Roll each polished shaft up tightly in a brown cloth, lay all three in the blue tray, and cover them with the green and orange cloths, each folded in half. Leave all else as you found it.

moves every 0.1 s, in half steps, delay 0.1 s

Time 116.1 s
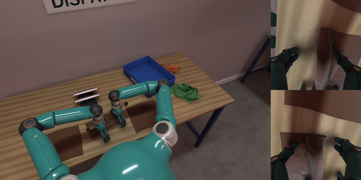C547 R475740408503600496560495420100t500441645i512558647m488558646e545683430 L452740382500600500440500580100t500560646i512443647m488442647e387666346

R495504506
R495504506
R495504506t500499501
R498504506
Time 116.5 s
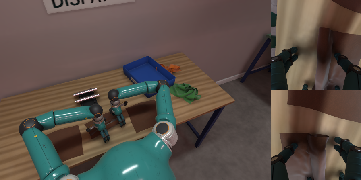C547 R474740410503600496560495420100t500441645i512558647m488558646e544683430 L452740382500600500440500580100t500560646i512443647m488442647e387666346

R498504506
Rt500499500
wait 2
R500502500t500508500i500492500m500491500 L500498500t500490500i500508500m500508500
R500498500t500512500i500488500m500487500 L500496500t500486500i500511500m500511500
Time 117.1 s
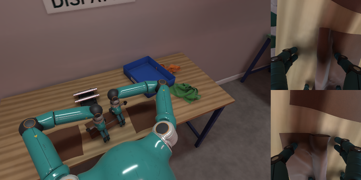C547 R473740411503600496560495420100t500441646i512557647m488558646e544683430 L452740382500600500440500580100t500559646i512443647m488442647e387666346

R500494500i500488500m500487500 L499494502i500511500m500511500
R500490500t500508500i500488500m500488500 L500492500i500511500m500511500
R500488500500500500500i500488500m500488500 L500490500t500497500i500511500m500511500
R500488500502500501500t500504499i500488500m500488500 L500490500t500497500i500512500m500511500
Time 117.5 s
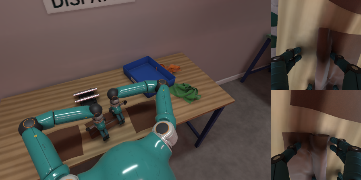C547 R473738411504600496560494420073t500452646i512543647m488543646e544682430 L452739382500600500440500580073t500546646i512456647m488456647e387665346

R500488500t500506499i500488500m500488500 L500492500t500494500i500512500m500512500
R500488500t500508500i500488500m500488500 L500492500t500492500i500512500m500512500
R500488500t500512500i500495500m500495500 L500490500t500489500i500507500m500511500
R500488500502500501500t500512500i500495500m500495500 L500490500t500488500i500506500m500506500
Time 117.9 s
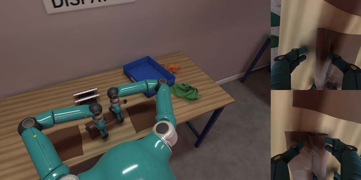C547 R473735410503600496560495420053t500459645i512529647m488529647e544681430 L452737382500600500440500580054t500540646i512470647m488469647e387664346

R498488499t500512500i500497500m500497500 L500490500t500488500i500504500m500504500
R498490496502500501500t500502499i500495499m500496499 L500490500t500496499i500506499m500505499
R497488495502500501500t500512497i500487497m500487497 L500488500t500488496i500514497m500514497
R495488493502500501500t500502500i500498500m500499500 L499488502t500496499i500503499m500503499e504484498
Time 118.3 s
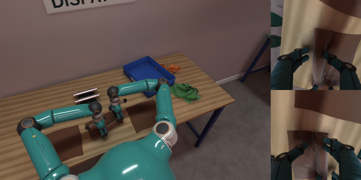C547 R473733410502600498560497420038t500470645i512525646m488525646e544680430 L452735382500600500440500580036t500529646i512476647m488476647e387662345

R492488491502500501500t500512498i500494499m500494499e493488499 L497488503t500489498i500505499m500505499e501484498
R492490488503500503500t500498502i500506502m500505502 L496488505t500502501i500493501m500493501e500492497
R492492488t500498501i500505501m500504501 L496490505t500503501
R492496488502500501500i500505501 L495492506t500505502
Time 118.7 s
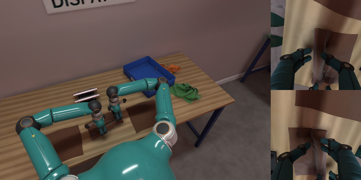C547 R472731408501600499560499420027t500477645i512521646m488522646e542678430 L451732383500600500440500580026t500522644i512479646m488479646e387660345

R492496491 L496490507
R492500491 L495494506
R492500491 L495498506
R492500491 L495500506
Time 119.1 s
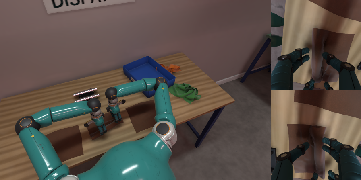C547 R470730406500600500560500420034t500474645i512525647m488525646e540678430 L450730384500600500440500580034t500526646i512475646m488475646e387660344

R495502490 L496502507
R495504490 L496504507
R494504492 L495504506
R494502492 L495502506
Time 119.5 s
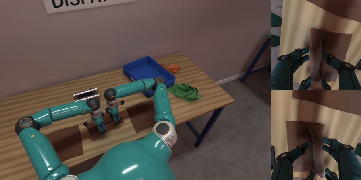C547 R469730404500600500560500420034t500474645i512525647m488525646e538678430 L449731386500600500440500580034t500526646i512475646m488475646e387660344

R495502493 L496502505
R498504493 L496504505
R498506496 L497508503
R498508499 L500508500
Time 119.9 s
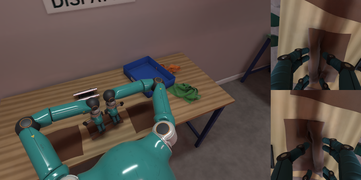C547 R468731402500600500560500420034t500474645i512525647m488525646e537679430 L448732387500600500440500580034t500526646i512475646m488475646e387661344

R500510500 L500510500
R500512500 L500512500
R500514500 L500514500
R500514500 L500514500
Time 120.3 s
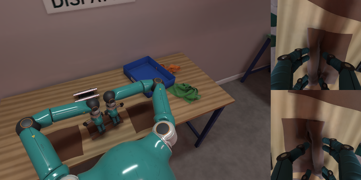C547 R468733402500600500560500420034t500474645i512525647m488525646e537680430 L448734387500600500440500580034t500526646i512475646m488475646e387662345

R500514500 L500514500
R500514500 L500514500
R500516500 L500516500
R500516500 L500516500
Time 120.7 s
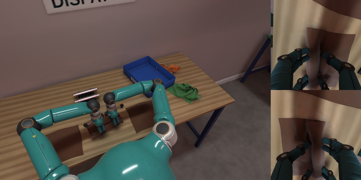C547 R468736402500600500560500420034t500474645i512525647m488525646e537682430 L448737387500600500440500580034t500526646i512475646m488475646e387664345

R500514500 L500514500
R500512500 L500512500
R500510500 L500510500
R500508500 L500508500
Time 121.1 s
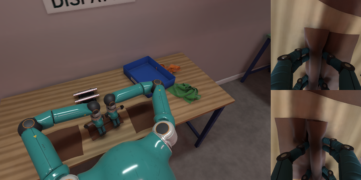C547 R468739402500600500560500420034t500474645i512525647m488525646e537684430 L448740387500600500440501580034t500526646i512475646m488475646e387666346

R500506500 L500506500
hold
Lm500499501
hold
